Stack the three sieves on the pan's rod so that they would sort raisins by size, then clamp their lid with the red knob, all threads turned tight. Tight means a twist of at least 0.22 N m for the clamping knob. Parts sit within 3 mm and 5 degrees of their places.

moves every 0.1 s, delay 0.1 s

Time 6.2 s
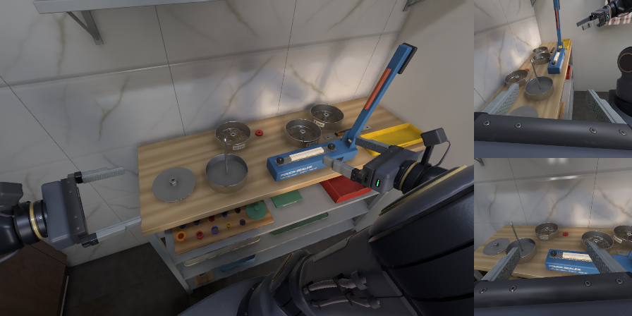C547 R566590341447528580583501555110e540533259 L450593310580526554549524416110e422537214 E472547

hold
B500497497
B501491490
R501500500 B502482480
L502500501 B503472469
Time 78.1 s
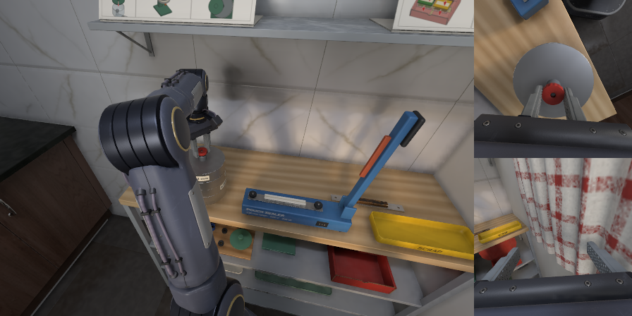C540 R625593186570528566569501427110e540536197 L474611385500600500412500452034e474541307 E552540

L500500498500557500500
L500500498500556500500
L500500498500557500500
L500500498500558500500
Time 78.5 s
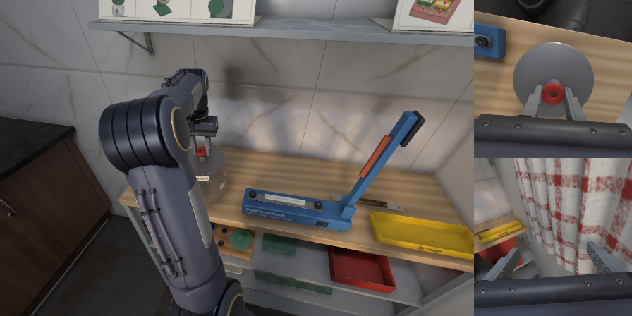C540 R625593186570528566569501427110e540536197 L474611385500600500406500534034e474541308 E552540

L500500498500556500500
L500500498500557500500
L500500498500557500500
L499500498500556500500
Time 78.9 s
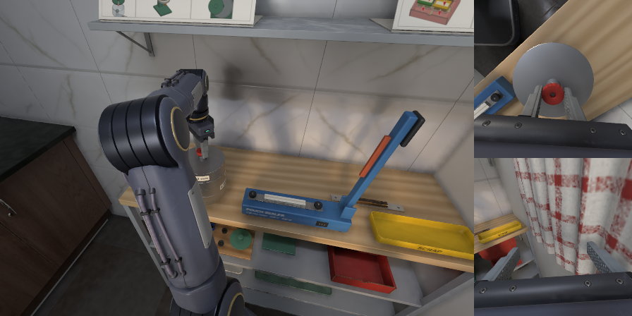C540 R625593186570528566569501427110e540536197 L474611385500600500461500592034e474541308 E552540

L499500498500556500500
L499500498500557500500
L499500499500557500500
L499500499500557500500
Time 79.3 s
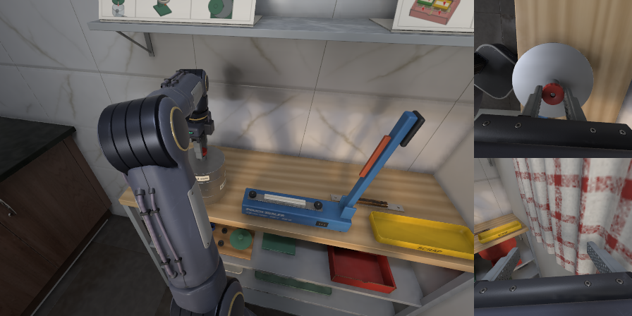C540 R625593186570528566569501427110e540536197 L474611385500600500543500591034e474541308 E552540

L499500499500557500500
L499500499500556500500
L499500499501556500500
L500500499501543500500
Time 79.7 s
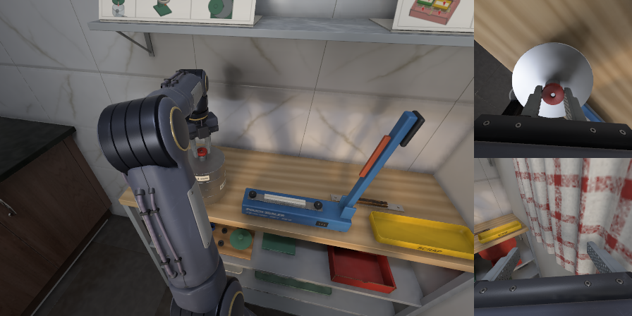C540 R625593186570528566569501427110e540536197 L474611385500600500595500530034e474541308 E552540

L500500499500521500500
hold
hold
L500500499500500500512
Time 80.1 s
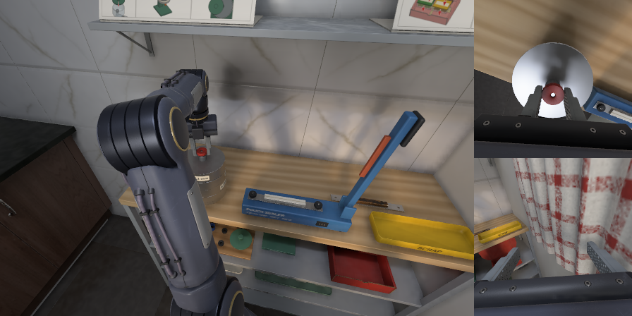C540 R625593186570528566569501427110e540536197 L474611385500600500599500512034e474541308 E552540

hold
hold
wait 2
L500499500
hold
